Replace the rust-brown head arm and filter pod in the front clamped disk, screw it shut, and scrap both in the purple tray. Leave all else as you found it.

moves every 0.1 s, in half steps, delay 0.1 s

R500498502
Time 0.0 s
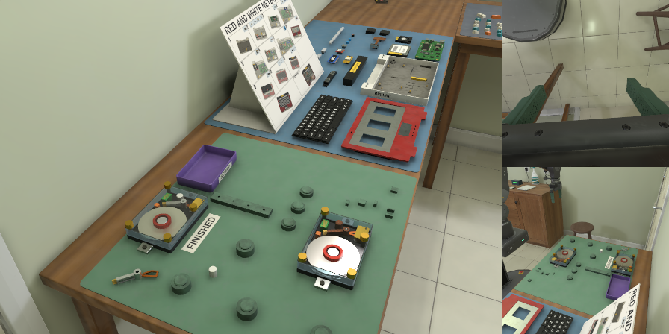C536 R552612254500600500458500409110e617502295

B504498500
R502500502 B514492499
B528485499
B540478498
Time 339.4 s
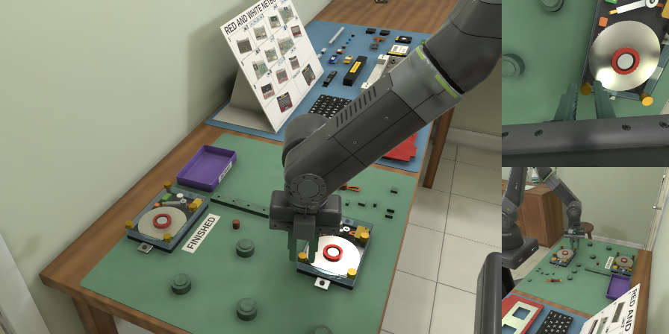C536 R520644380500600500600500497021e568510358

R502498500500378500500
R502500500500378500500
R502500500500386500479
R502498500500426500500
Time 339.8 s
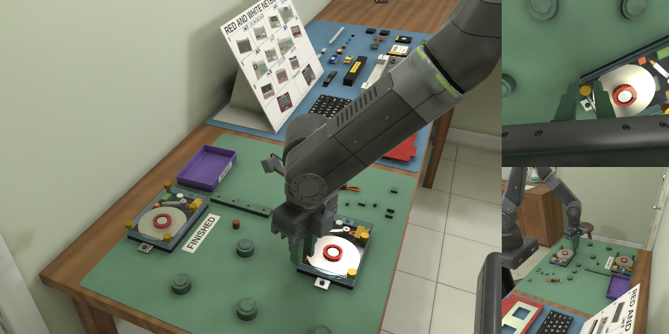C536 R520644380500600500565500576021e568510358

R502498500500466502500
hold
hold
hold
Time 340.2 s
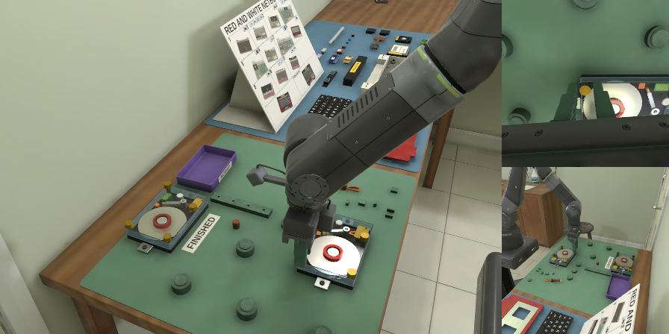C536 R520644380500600500534500594021e568510358

hold
hold
hold
R502498500500550500500
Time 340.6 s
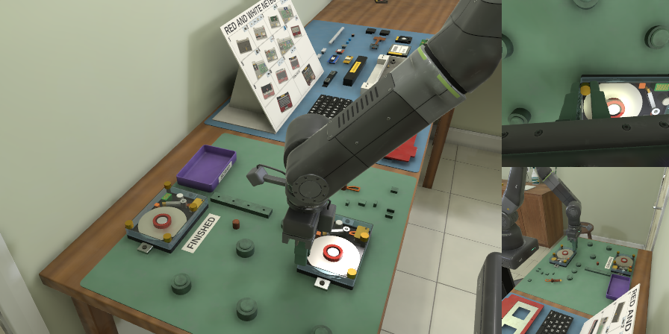C536 R520644380500600500535500594012e568510358

R502498500500600500500
R502498500500620500500
R502498500500620500500
R502498500500622500500
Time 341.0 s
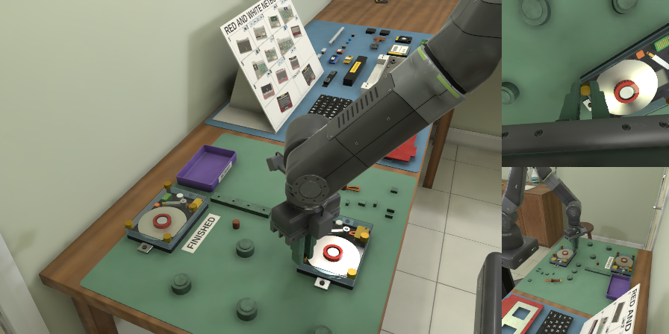C536 R520644380500600500591500541012e568510358

R502498500500622500500
R502498500500622500500
R502500500500622500500
R502498500500622500500
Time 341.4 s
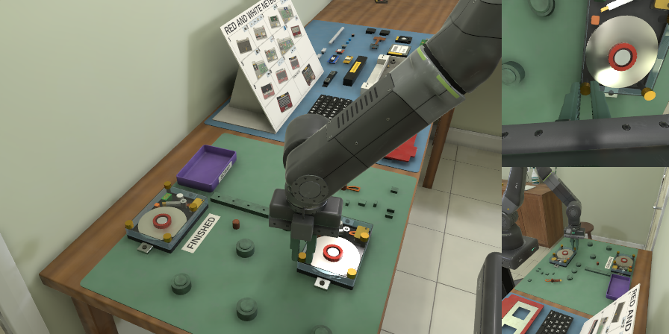C536 R520644380500600500593500464013e568510358

R502498500500622500500
R502498500500622500500
R502500500500622500500
R502498500500622500500
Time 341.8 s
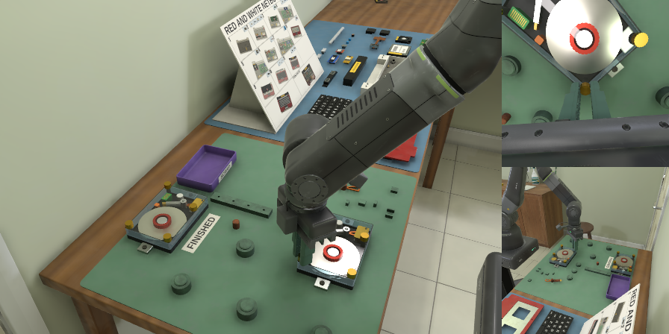C536 R520644380500600500531500405013e568510358

R502498500500622500500
R502498500500622500500
R502500500500622500500
R502498500500622500500
